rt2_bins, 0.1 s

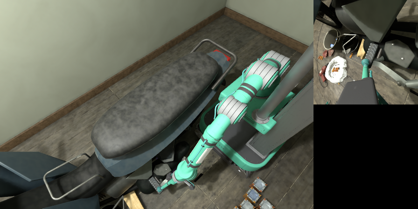R 65 793 303, 19 51 -84, 52 -78 -36, 40. Camera -103 857 1538, 45 -31 -84, -64 -76 -6

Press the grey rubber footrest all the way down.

0 127 125 136 128 128 128 0
